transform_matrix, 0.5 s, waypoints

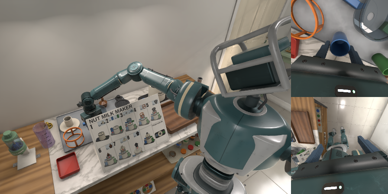R 333 -116 1419, 0 0 -100, 0 -100 0, 110. L -189 683 943, 1 0 -100, 100 -6 1, 60. Base. Camera -530 -31 1734, 59 52 -62, 66 -75 0
right matrix: 1.000 0.000 0.000 0.333 0.000 -1.000 0.000 -0.116 0.000 0.000 -1.000 1.419; gripper: 0.110
left matrix: 0.057 0.998 0.006 -0.189 0.998 -0.057 0.002 0.683 0.002 0.006 -1.000 0.943; gripper: 0.060
base: 0.000 0.000 0.000

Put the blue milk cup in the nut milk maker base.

left matrix: 0.057 0.998 0.005 -0.189 0.998 -0.057 0.002 0.683 0.003 0.005 -1.000 0.968; gripper: 0.051
